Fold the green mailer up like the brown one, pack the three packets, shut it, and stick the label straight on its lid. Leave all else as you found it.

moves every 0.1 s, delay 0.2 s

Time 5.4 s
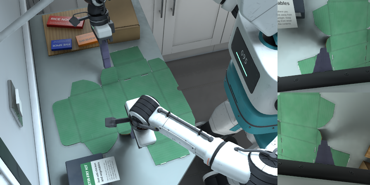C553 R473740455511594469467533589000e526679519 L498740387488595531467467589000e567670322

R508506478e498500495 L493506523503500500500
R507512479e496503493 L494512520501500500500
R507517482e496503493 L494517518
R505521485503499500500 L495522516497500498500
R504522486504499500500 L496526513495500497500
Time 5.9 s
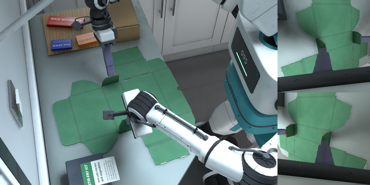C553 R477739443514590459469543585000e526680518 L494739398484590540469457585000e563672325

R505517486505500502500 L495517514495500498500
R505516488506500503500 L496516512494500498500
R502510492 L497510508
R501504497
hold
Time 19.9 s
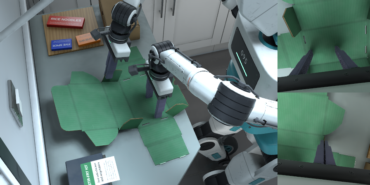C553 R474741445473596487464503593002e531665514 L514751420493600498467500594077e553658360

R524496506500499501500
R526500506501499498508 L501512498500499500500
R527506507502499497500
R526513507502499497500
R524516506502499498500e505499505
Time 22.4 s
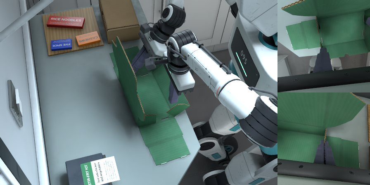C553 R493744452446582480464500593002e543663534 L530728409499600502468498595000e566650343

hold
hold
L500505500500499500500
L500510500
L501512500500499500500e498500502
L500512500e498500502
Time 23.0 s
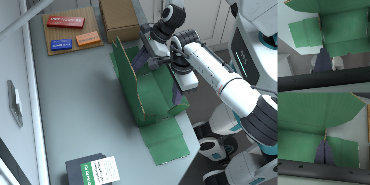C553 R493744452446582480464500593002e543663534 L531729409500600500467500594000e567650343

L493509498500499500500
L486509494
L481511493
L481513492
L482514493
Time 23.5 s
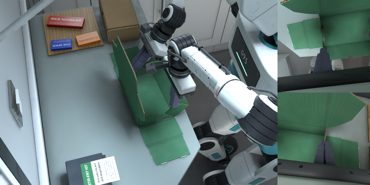C553 R493744452446582480464500593002e543663534 L529732408500600500465500594000e565651344

L484515493
L485517494
L486518495
L492514497e495505503
hold
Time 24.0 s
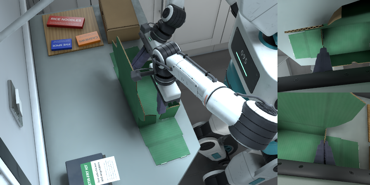C553 R493744452446582480464500593002e543663534 L519736404499600500465500594000e561655344

L499508498
hold
R499505501501501500532
hold
hold
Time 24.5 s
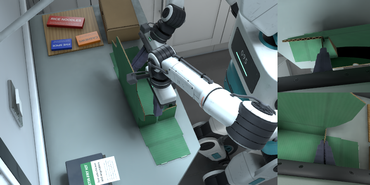C553 R493744452446582480464500593002e543663534 L517738404500600500465500594000e560656344

hold
R498504502
hold
R498502501501500499500
R500502501502500494500
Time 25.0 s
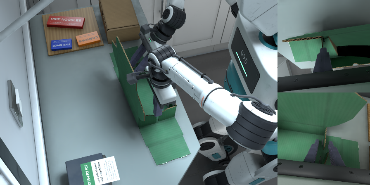C553 R493745452446582480465499594034e542663534 L517738404500600500465500594000e560656344

R502501502504500488500
R503501501505500485500
R504501501505500485500
R504501501505500485500
R503501501505500485500
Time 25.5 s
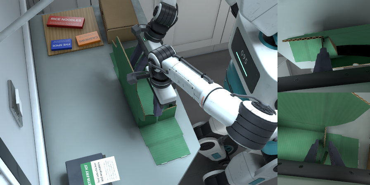C553 R494745453462591486465500594034e541662531 L517738404500600500465500594000e560656344

R503501501506500485500
R504502502506500485500e490500482
R504502502505501485500
R504501502505501485500
R502501500503500491500
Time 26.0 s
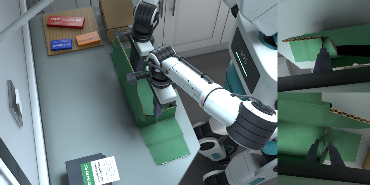C553 R497746454489599496465500593034e536662523 L517738404500600500465500594000e560656344

R500501500501500497500
hold
R499500500500500500466
hold
hold
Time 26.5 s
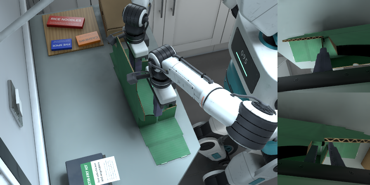C553 R498746454500600500465500594034e533664519 L517738404500600500465500594000e560656344

hold
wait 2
R499501500
R499503499
R499504498
hold
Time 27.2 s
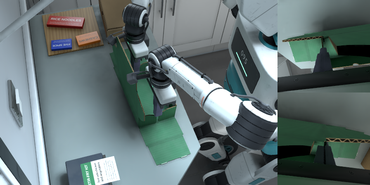C553 R498746454500600500465500594002e533664518 L517738404500600500465500594000e560656344

R499505499
hold
hold
L501490493
L504474486501500499500
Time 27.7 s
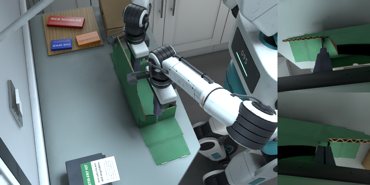C553 R498746453500600500465500594002e533664518 L517738404499600500465500594000e560656344

R499505500498500499500 L508471475507500502500e527495466
R499505501497500499500 L512480464512500504500
R499504501496500498500 L514488457515500505500
R499504501495500498500 L515494456516500505500
R499504501494500498500 L515500456516500505500
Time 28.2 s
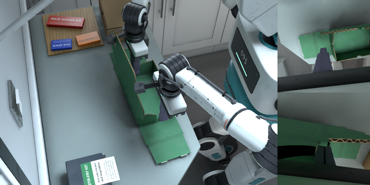C553 R498746454501600497465503594002e533665520 L521727391496599513466487593000e572656330

R499504501493500497500 L515506456516500505500e554545453
R499504501492500497500 L514514457515500505500e554549463
R499504502491500497500 L512521464514500505500e549548474
R499504501494500498500 L504531487509500503500
R499504500497500499500 L495536512503500501500
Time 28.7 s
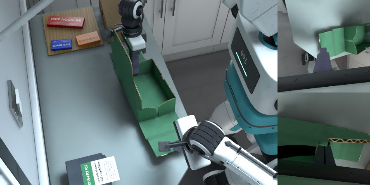C553 R498746454506599485465516592002e534668526 L530730368485590542469455584000e601678302

R499504500500500500500 L491533525
R500504499502500500500 L490524527500500499535
R500504498506500502500 L491506525
R500504497509500503500 L491490522500500500540
R503505494510499503500 L492481521498500500540
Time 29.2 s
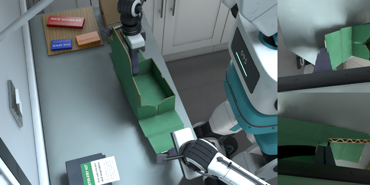C553 R497745455506599485466516593002e534670528 L528746375484587547470451582000e601685300

R503505495508499503500 L494479517496500499540e482477513
R502504496504499501500 L492477520495500498530e478472517
R502504498 L490477527495500498500e473470523
L489481531496500499500
L489487530499500500492
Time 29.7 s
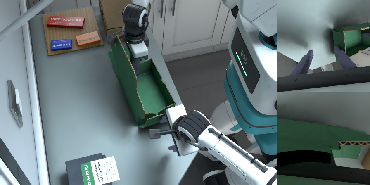C553 R498746454500600500465500594002e533664519 L523735386485590542469456584074e591675306

L489496530
L490504529501500500478
L491510525
R501504499501500500500 L492513522501500501473
L494517516499500500500e486496514
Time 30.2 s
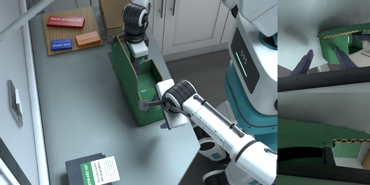C553 R498746454500600499465501594002e533665519 L518732402486591539469458585066e577666317

L495517513497500499491
L497518507491500497500
L499521501486500495494
L500523499483500494500
L500523499483501493500
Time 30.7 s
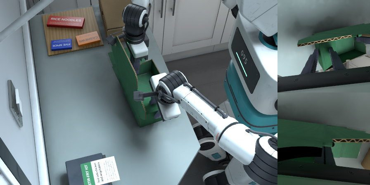C553 R498746454500600500465500594002e533664519 L515739408488594531467467589033e568662327

L501521497483501493500
L501516496484500494468e484495536
L502507494490500497500e493495521
L501502495e500498504
L502502492e502499498
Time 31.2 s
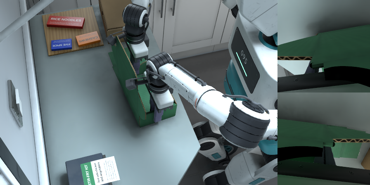C553 R498746454500600500465500594002e533664519 L515747407500600502465498594024e557658346

L502502493
L501501497
hold
hold
L500501498
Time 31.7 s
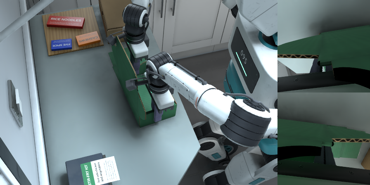C553 R498746454500600500465500594002e533664519 L516746405501600500464500593008e558657346

L500504498500502500508
L500508499
L500512500
L499516500
L500516500500501500508
hold
L500507501
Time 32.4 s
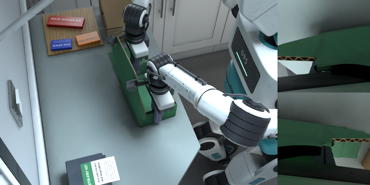C553 R498746454500600500465500594002e533664518 L516748405500600500464500593010e557658347

hold
hold
hold
L500504500501501499516
hold
hold
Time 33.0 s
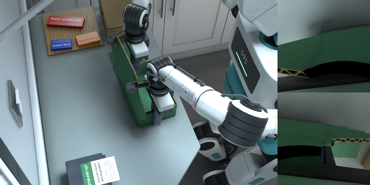C553 R498746454500600500465500594002e533664519 L516750405500600499465500594009e557659347

L499504501500501500500
L499501500
hold
L500490499
L500472499
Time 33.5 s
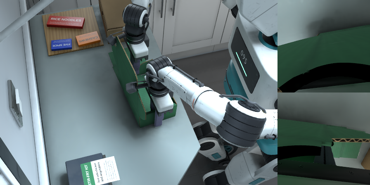C553 R498746454500600500465500594002e533664519 L516751406500600500465500594026e556659347

L499459499e512485500
L500457499499500499500e512484503
L501469496496500498500
L503490491492500497500
L503505491492500497500
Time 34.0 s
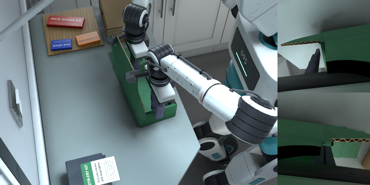C553 R498746453500600500465500594002e533664519 L516736405500600499465501594026e561654347

L501511496
L499512500
L499516500
L499516499
hold
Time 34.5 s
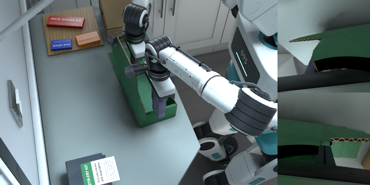C553 R498746453499600500465500594002e533664518 L517734403504600491466510593025e560653350

L500514499
L500511498
L500510498
L500510498
hold
hold
R500504500500500499524
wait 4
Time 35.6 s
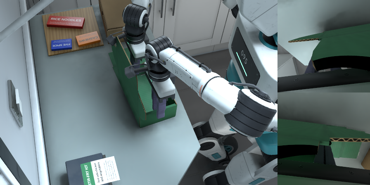C553 R498746453500600500465500594002e533664518 L517735403503600491466509593025e560653350

hold
R499491500e503494499
R499474500500499500500e507488499
R497463505500499500489e510487503
R495462513499499500500e510490509
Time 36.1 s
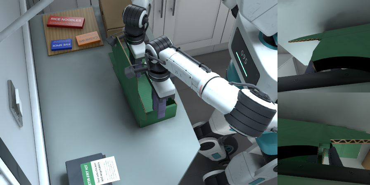C553 R498745454500600500465500594026e533664518 L517735403503600491466509593025e560653350

R489470524496499498481e510500521 L500510497500500500500
R484482535490500496500e510511532 L500510496501500501500
R481491542486500494474 L501510496503500501500
R481495544484500494500 L501510495503500501500
R479499542484500494500 L502510493504500501500
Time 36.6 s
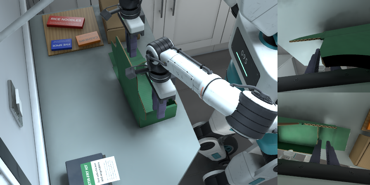C553 R494728463503600492464508593005e539662527 L517735403502600493466507594026e560653348

R477505541485500494500 L502511492505500501500e507503484
R480509532488500495500 L502511493505500501500e506503486
R488508518492500497500e496519506 L501511494502500501500
R492507508496500498500e495522504 L501510495501500500500
R493507507498500499500e492526502 L501510496500500500500
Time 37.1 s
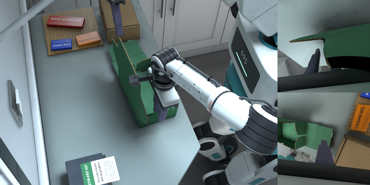C553 R483728486514592464466539586000e541675541 L518735401498600504466496594026e565654340

R494507507497499499500e493529502 L500510497500500500500
R494507507497500499500e492530500 L500510497501500500500
R493506507497500499500e492530497 L500510496501500500500
R493505506497500499500e490533493 L501510496500500500500
R496511503497500498500e491536493 L500510497500500500500
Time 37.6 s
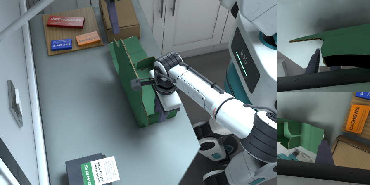C553 R479731490517589458467546583000e537690542 L518735400497600508466491594026e566655336

R503525492e500532499 L500510498
R510532480499500500500e506524507
R514528475e509519509 L499510499497500499500
R515518476499500500535e507512507 L499509500495500498500
R515501480 L498509502492500496500
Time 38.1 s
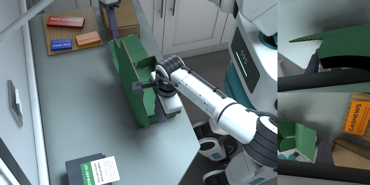C553 R480741488518587454468549581000e535706541 L519735399496599511466488593026e567655334

R515487482500500499540 L498509505489500496500
R512481483502500500540 L498509505487500495500
R508478484504500501540 L499508504488499495500
R508477479505500502540 L499509503493500497500
R509480472505499502523
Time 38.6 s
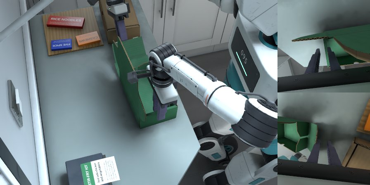C553 R488741478518587455468549581034e537708543 L518735402501600497466504594025e562653346

R511482470
R512489470501500500491 L500500500500500501500
R511498470
R510506471500500500477
R509511476
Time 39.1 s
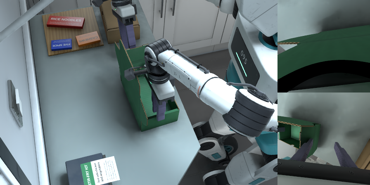C553 R494731464515591461467542585075e532704537 L517737402504599490466510594026e559653351

R507514480499500500488
R506518484501499499500
R505520488504499500492
R503521493510500503500
R501523499516500506494
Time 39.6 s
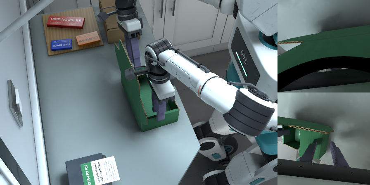C553 R498735452515591461467542585046e529706532 L517737402504599490466511594026e559653351

R499524504519500507500
R498522506518500506500e491489483
R498517505518500506500e492484482
R497510505516500506467e494480485
R497502505509500504500e498484494
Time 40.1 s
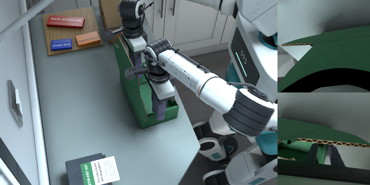C553 R499746450506599485464516592033e525703525 L517737402504599490466510594026e559654351

R497500507e501492502
R497500507e502493504
R498499505e502492503
R498499503
R499499502
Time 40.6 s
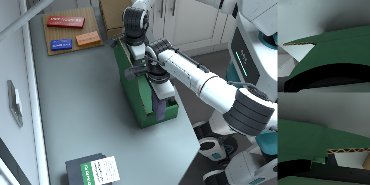C553 R498747453501600500464500593008e524696522 L517737402504599490466510594026e559653351

hold
hold
R500504500500500500508
R500508500
R500511500
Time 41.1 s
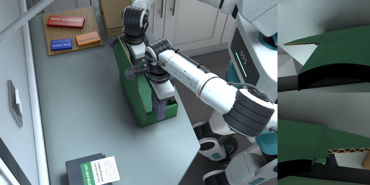C553 R498747454500600500464500593008e524695522 L517737403503600491466510594026e559654351

R500515500 L500500499
R500514500500500500508
R500511501
hold
hold
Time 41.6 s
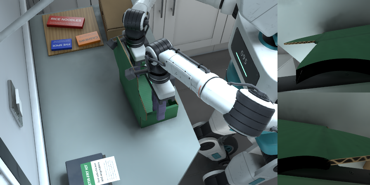C553 R498750453500600500463500593010e524696522 L517737402504599491466510594026e559654351

hold
hold
R500505501500500499516
hold
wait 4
R501489500
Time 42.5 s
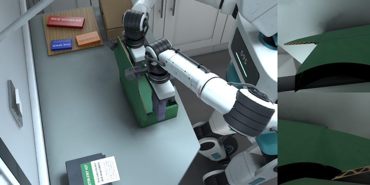C553 R498751454500600500464500593026e524697522 L517737402504599490466510594026e559654351

R500471500
R500459500501500501500e502469496
R500456501e505459496
R499468504504500501500e506464495
R497489509508500502500e504476493
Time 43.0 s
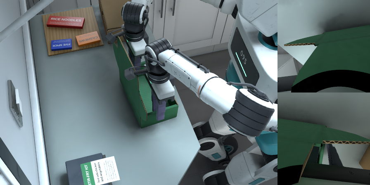C553 R498741454500600500464500593025e525690522 L517737402504599490466510594026e559653351

R496505508508500503500e502487495
R498510503
R500512500
R500517500
R500518500
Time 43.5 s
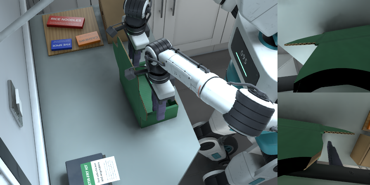C553 R497734456496599509464490593025e527679519 L517737402504599490466510594026e559653351

hold
R499516501
R499514502
R499512502
hold
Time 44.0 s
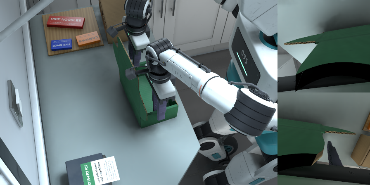C553 R497734456496600509464491593025e526679519 L518737402503599490466510594026e559653351

hold
R498492506501501501503 L498491500
R497475513500503502512e511479508 L498482500500499500497
R493472526498507507500e519478523 L500480498503499501500
R489483538497510510519 L502483494506499502493
R479495542497510510500 L502491491508498502500
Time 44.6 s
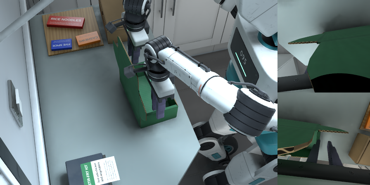C553 R496730459495600509466490593025e528675521 L517733402504599491466510593026e560652351

R469500540497509509506 L502497489508497502489
R464502536498508507500 L503500488508497503500
R460502533498507506505 L503500488509498503496e516504473
R459502531498506506500 L502500488509498503500
R459502531498506507505 L502500488509497503500
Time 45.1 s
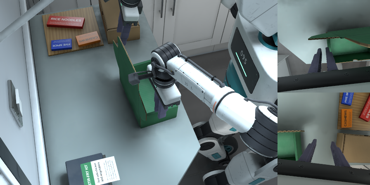C553 R483725479480598505484492598050e537677537 L518728397499600504462496592015e567653337

R459502531498506507500 L502500488509497502500
R459502531498506507505 L501500486508498502489
R459503531498507507500e498502499 L500501485508498503500
R459502531498507507506 L498500483508498503500
R459501530499506507500 L493499480507498502500
